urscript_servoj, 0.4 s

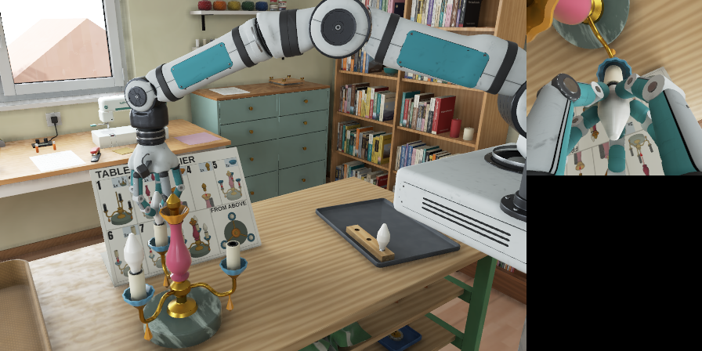R joints -46 64 50 0 66 37, 560 525 234, 0 0 -100, 99 16 0, 28, tips 0 -22 146, 19 -10 146, 16 14 147, -9 20 146, -22 -4 146. Torso joints 850. Base. Camera -332 749 628, 82 -46 -34, -49 -87 -1
servoj([-0.8075, 1.1214, 0.8647, 0.0033, 1.1524, 0.6405])
rq_move(210)
set_thumb([0.000, -0.022, 0.146])
set_index([0.019, -0.010, 0.146])
set_middle([0.016, 0.014, 0.147])
set_ring([-0.009, 0.020, 0.146])
set_little([-0.022, -0.004, 0.146])
set_torso([0.850])
set_base([0.000, 0.000, 0.0000])

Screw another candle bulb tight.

servoj([-0.8071, 1.1232, 0.8625, 0.0030, 1.1543, 0.5836])
rq_move(208)
set_thumb([0.000, -0.024, 0.146])
set_index([0.020, -0.009, 0.146])
set_middle([0.015, 0.016, 0.147])
set_ring([-0.011, 0.020, 0.146])
set_little([-0.023, -0.005, 0.146])
set_base([0.000, 0.000, 0.0004])
